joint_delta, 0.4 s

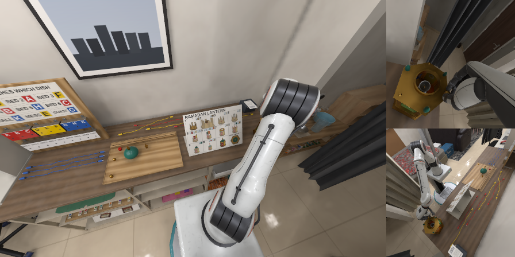R joints 46 31 92 -62 60 80, 425 -550 952, 0 0 -100, -42 -91 0, 5, tips 28 54 177, 28 87 179, 7 73 176, -14 58 88, -31 58 79. Torso joints 531. Base. Head -15 48. Camera 17 134 1597, 65 -17 -74, -26 -97 0

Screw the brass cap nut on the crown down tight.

R500501501500498502506t505496500i500504499m494501502r500499500l500500500 B500500500 E500500
